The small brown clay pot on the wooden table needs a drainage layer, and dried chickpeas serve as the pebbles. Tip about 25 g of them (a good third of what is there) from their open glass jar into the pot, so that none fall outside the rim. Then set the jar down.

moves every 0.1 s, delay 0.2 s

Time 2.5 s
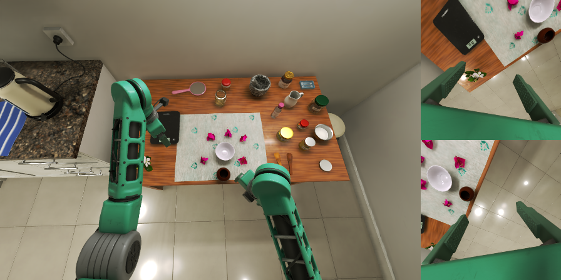C569 R540665263499600500567501426104e568617174 L454653318501600500562500421104e448611226

hold
B501498499
B503491497
B505482495
B508471492
B511463490
B514454487
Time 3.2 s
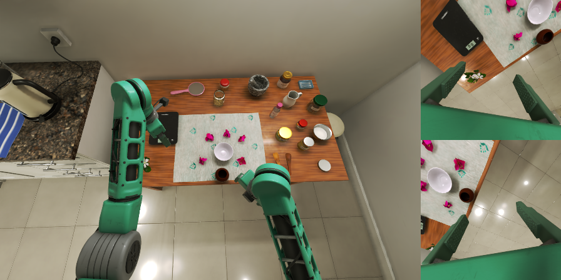C569 R540665263499600500567501426104e570617174 L454653318501600500562500421104e450611227

B515448485
B517441483
B518436482
B519433481
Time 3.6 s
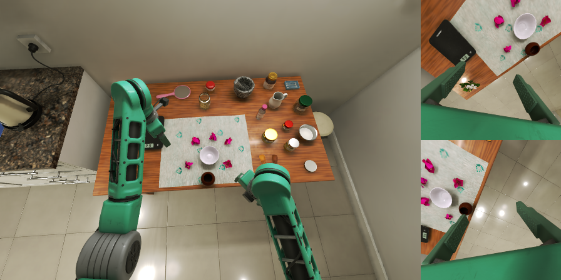C569 R540665263499600500567501426104e571617174 L454653318501600500562500421104e451611227

B520431480
B520429479
B520429480
B520430480
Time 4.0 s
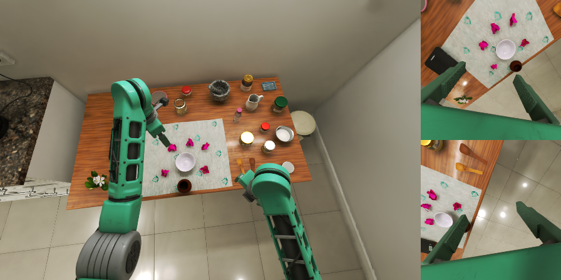C569 R540665263499600500567501426104e571617174 L454653318501600500562500421104e452611228

B519435481
B517440482
B516445484
B514451486
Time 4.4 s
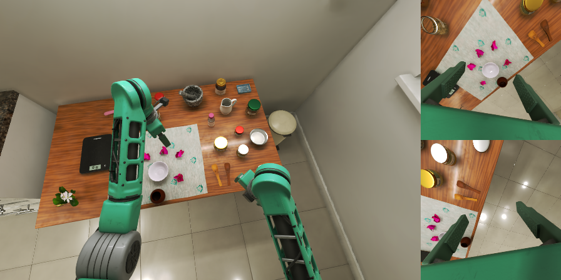C569 R540665263499600500567501426104e571617174 L454653318501600500562500421104e451611227

B512458488
B510466490
B507475493
B505485496
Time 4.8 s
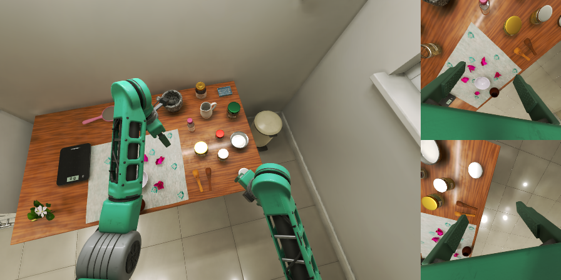C569 R540665263499600500567501426104e569617174 L454653318501600500562500421104e449611227

hold
hold
hold
hold
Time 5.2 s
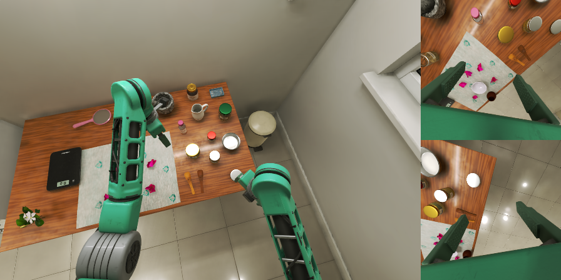C569 R540665263499600500567501426104e568617174 L454653318501600500562500421104e447611226

hold
hold
hold
R500502500 L500502500
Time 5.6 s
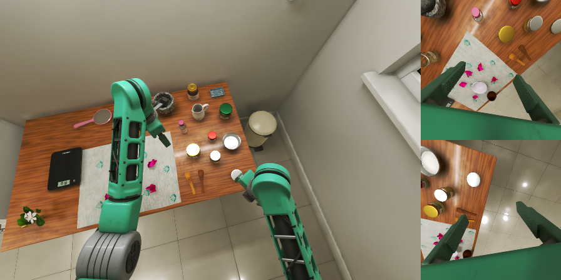C569 R540665263499600500567501426104e568617174 L454653318501600500562500421104e448611226

R500506500e500506500 L500506500e500506500
R500513500e500513500 L500512500e500513500
R500519500e500519500 L500519500e500519500
R500524500e500522500 L500524500e500522500
R500527500e500523499 L500528500e500524499
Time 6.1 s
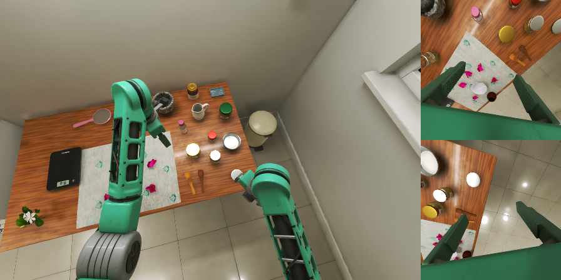C569 R540666263499600500567501426104e568618174 L454653318501600500562500421104e448612226

R500527500e500524499 L500527500e500525499
R500523500e500524500 L500524500e500524500
R500523500e500525500 L500523500e500524500
R500524500e500525500 L500524500e500524500
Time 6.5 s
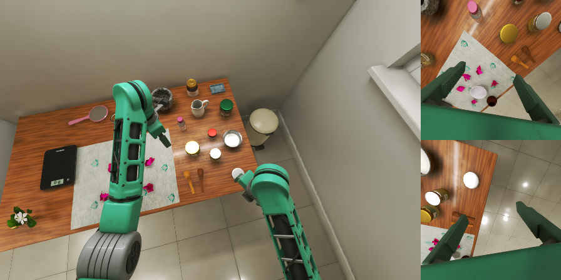C569 R540667263499600500567501426104e568618174 L454655318501600500562500421104e448613226

R500524500e500524500 L500524500e500524500
R500524500e500524500 L500524500e500524500
R500524500e500524500 L500523500e500524500
R500524500e500523500 L500523500e500524500
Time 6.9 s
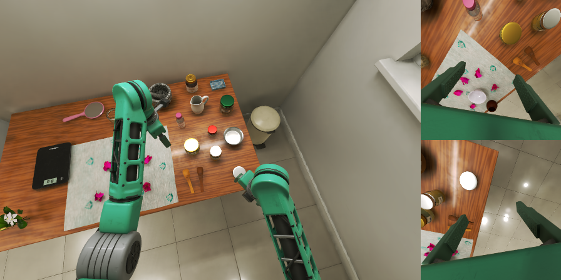C569 R540667263499600500567501426104e568618174 L454654318501600500562500421104e448613226

R500523500e500523500 L500523500e500524500
R500524500e500524500 L500524500e500524500
R500523500e500524500 L500524500e500524500
R500522500e500523500 L500522500e500523500
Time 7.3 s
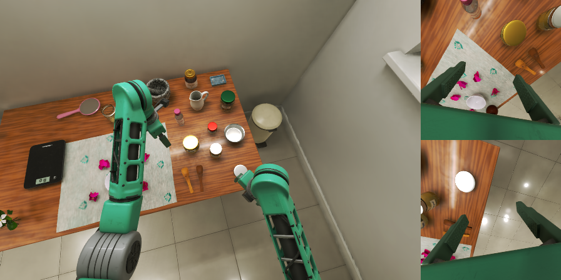C569 R540667263499600500567501426104e568618174 L454654318501600500562500421104e448613226

R500518500e500522500 L500518500e500521501
R500512500e500517501 L500512500e500516501
R500506500e500510501 L500507500
hold
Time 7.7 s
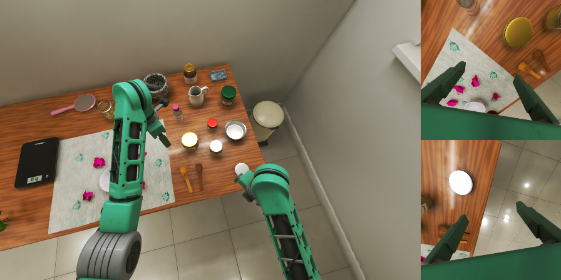C569 R540666263499600500567501426104e568618174 L454653318501600500562500421104e448612226

hold
hold
L497501502502498500500
L493502504504495500500
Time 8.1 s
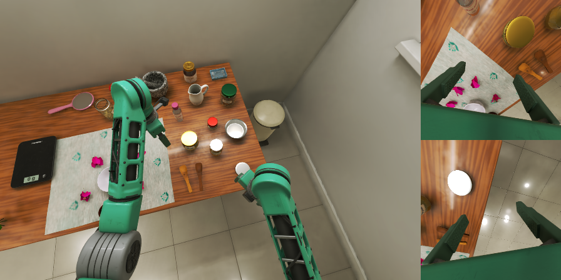C569 R540665263499600500567501426104e568617174 L454653318501600500562500421104e448611226

L488503507506491500500
L486504509508488500500
L483504512510486500500
L481505512511485500500
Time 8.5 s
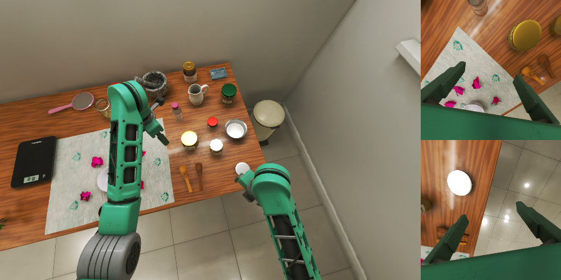C569 R540665263499600500567501426104e568617174 L450654321500600508570506429104e447614224

L479505513512484500500
L480505513512484500500
L480504513512484500500
L479504513512484500500
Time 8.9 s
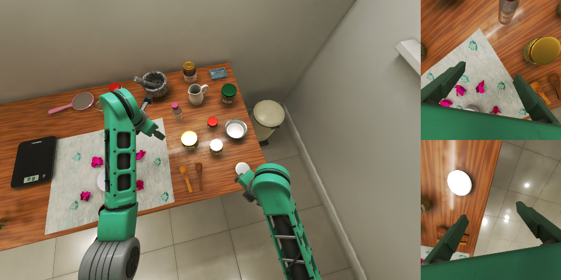C569 R540665263499600500567501426104e568617174 L442655326497597523584515447104e445619220

L478504513512485501500
L478504513512485501500
L478503513512484500500
L478504512512484500500
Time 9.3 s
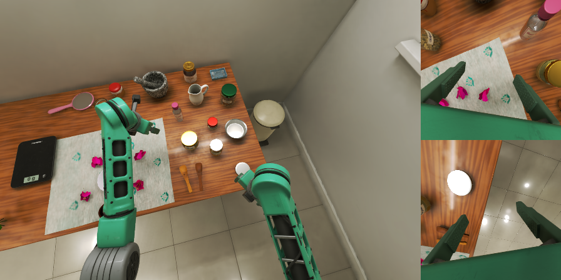C569 R540665263499600500567501426104e568617174 L434657331490592537593522470104e444622216

L479503512512484500500
L478504511512484500500
L478503511512484501500
L477503511512484501500
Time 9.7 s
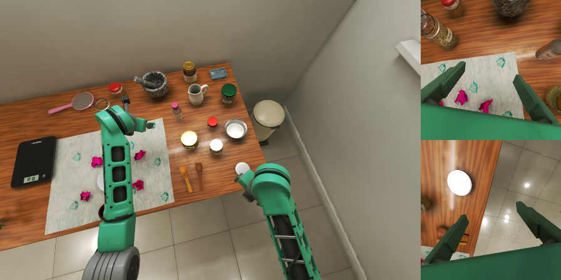C569 R540665263499600500567501426104e568617174 L425658336481585549597524495104e443625214

L478503511512484500500
L478502511512484500500
L478503511512484501500
L478503511512485501500
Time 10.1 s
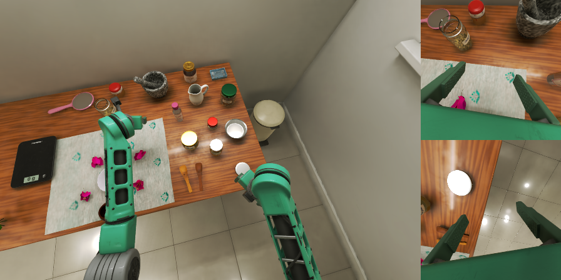C569 R540665263499600500567501426104e568617174 L416660341469577556595523521104e443626212

L477503510512484500500
L477502509512484500500
L478502509512484501500
L478504509512484501500
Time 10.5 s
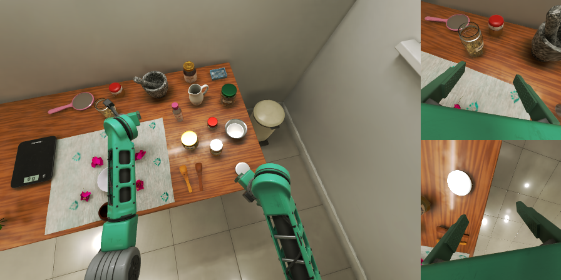C569 R540665263499600500567501426104e568617174 L407661345456567560588518545104e443627214

L477503509512484500500
L477502509511484500500
L478502508511485500500
L482502507510487501500
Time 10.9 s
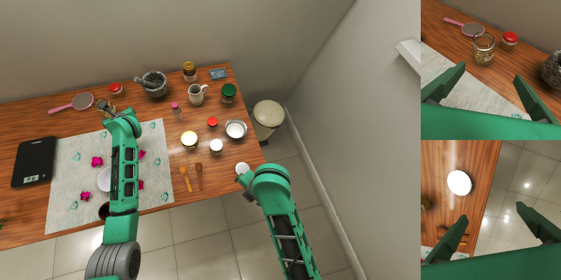C569 R540665263499600500567501426104e568617174 L397662349442558558575509565104e443627218

L485502504508489500500
L489501504506492500500
hold
L498500501
